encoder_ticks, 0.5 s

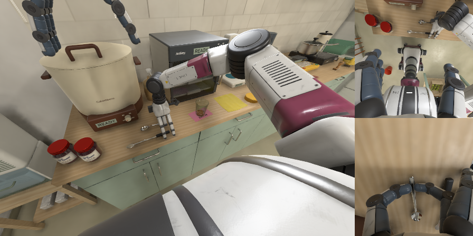R joints 107 26 58 87 107 66 53, 569 -148 2, -4 0 -100, -100 0 4, 3, tips 0 -13 128, 23 96 135, 0 7 130, -23 97 134. L joints 152 4 62 69 -30 -97 144, 461 -5 417, 0 0 -100, 0 -100 0, 126, tips 0 76 145, 23 -74 147, 0 -74 147, -23 -74 147. Torso joints 221. Camera 141 -35 467, 65 -30 -70, -42 -91 0
3270,2340,2706,3034,3263,2804,2656,3,0,-13,128,23,96,135,0,7,130,-23,97,134,3778,2091,2754,2834,1708,949,3683,126,0,76,145,23,-74,147,0,-74,147,-23,-74,147,221

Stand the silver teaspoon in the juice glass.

3301,2347,2718,3044,3283,2833,2653,0,0,-9,126,23,84,142,0,2,127,-23,85,141,3778,2091,2754,2835,1708,950,3683,126,0,76,145,23,-74,147,0,-74,147,-23,-74,147,221
